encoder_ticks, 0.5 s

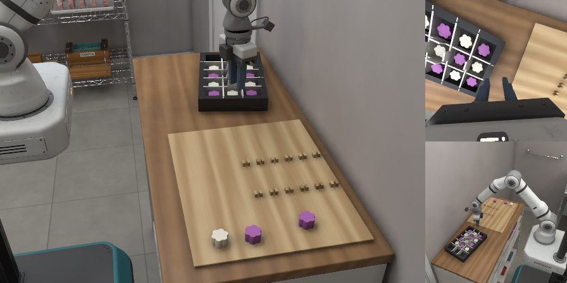R joints -5 39 101 1 41 -15, 608 46 102, 0 1 -100, 33 -94 -1, 27. Torso joints 544. Base. Camera 325 -1080 723, 15 80 -57, 98 -19 -1
1995,2490,3193,2054,2510,1877,27,544,0,0,2048

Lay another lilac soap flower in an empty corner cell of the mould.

2145,2506,3158,2047,2526,1826,27,544,0,0,2048
